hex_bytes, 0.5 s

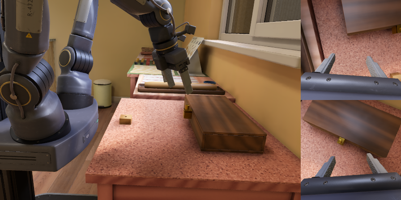R 95 158 693, 37 91 21, 49 0 -87, 80. L 82 181 955, 25 97 -7, -27 0 -96, 80. Base. Camera 314, 1 28 96, 100 -4 0

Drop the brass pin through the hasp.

done
